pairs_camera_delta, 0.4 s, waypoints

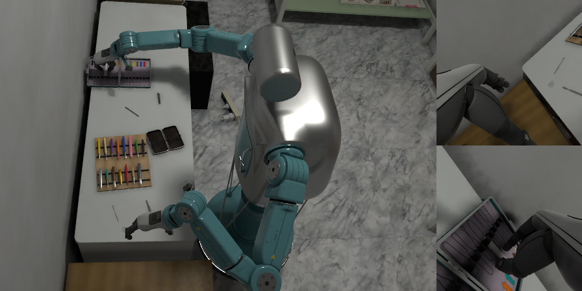R -464 -315 1860, -14 30 94, -99 -2 -14, 8, tips 15 31 124, 15 63 125, 6 44 74. L -201 258 1340, -13 56 82, 99 0 15, 96, tips 15 12 123, 21 -106 124, 4 -106 125. Base. Camera 1598, 13 -56 -82

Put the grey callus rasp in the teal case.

R: position x=+14 y=+0 z=-35 grip=+1 thumb thumb_x=+0 thumb_y=+1 thumb_z=+0 index index_x=+0 index_y=+0 index_z=+0 middle middle_x=+0 middle_y=+0 middle_z=+0 | L: position x=+0 y=+0 z=+0 rotation rx=+0.0 ry=+0.1 rz=-0.1 | base forward=+0 left=+0 turn_left=+0.0
